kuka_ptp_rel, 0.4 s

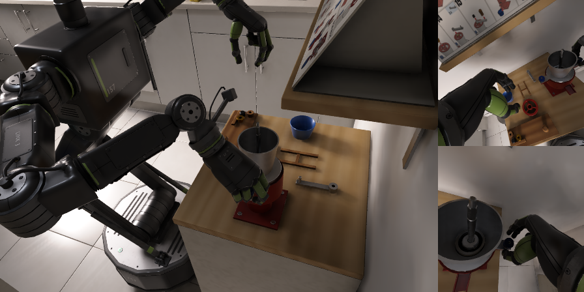R joints 86 49 -82 108 -126 81 -96, 546 -201 171, 6 15 -99, 93 -36 0, 36, tips 15 21 124, 24 72 125, 6 72 125, -10 40 66, -21 39 59. L joints 119 40 -91 114 84 -79 81, 462 84 323, 0 -18 -98, -100 -1 1, 35, tips 15 -21 124, 24 -72 125, 6 -72 125, -10 -40 66, -21 -39 59. Torso joints 340. Base. Camera 687 -588 686, -34 66 -68, 92 37 -10

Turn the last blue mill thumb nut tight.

R: PTP_REL {A1 -0.85, A2 3.59, A3 1.14, A4 -2.37, A5 7.69, A6 -11.70, A7 -20.46}
R: GRIP(36.0)
